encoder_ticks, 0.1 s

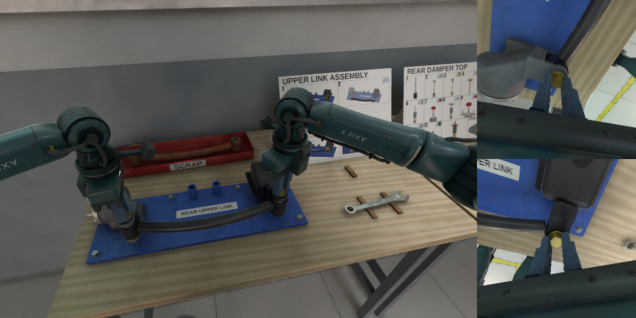R joints 71 42 -71 97 -103 97 23, 481 -196 130, 0 0 -100, 49 -87 0, 16. L joints 82 38 -85 97 -97 91 -24, 479 164 129, 0 2 -100, -99 -14 0, 16. Torso joints 399. Base. Head -11 39. Camera 114 -17 538, 76 -16 -63, -20 -98 0
2861,2523,1238,3156,876,3157,2310,16,2977,2482,1078,3146,944,3085,1774,16,399,0,0,2048,1917,2491

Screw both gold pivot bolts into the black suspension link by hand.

2845,2520,1260,3156,869,3171,2629,0,2982,2482,1072,3144,952,3079,1446,0,399,0,0,2048,1918,2491
